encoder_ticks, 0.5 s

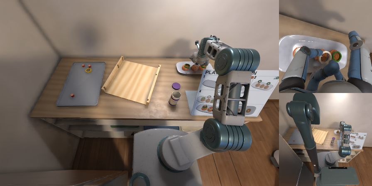R joints 73 -68 44 77 17 31 107, 685 -291 79, 42 -29 -86, -56 -83 0, 36, tips 0 -25 157, 100 0 155, 0 30 159, 24 0 99. Torso joints 521. Base. Head 0 58. Camera 9 163 699, 54 0 -84, 0 -100 0
2875,1270,2546,2922,2245,2404,3267,36,0,-25,157,100,0,155,0,30,159,24,0,99,521,0,0,2048,2047,2703

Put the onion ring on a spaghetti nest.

2875,1271,2566,2928,2238,2381,3283,21,0,-15,153,100,0,155,0,14,153,23,0,99,521,0,0,2048,2048,2703
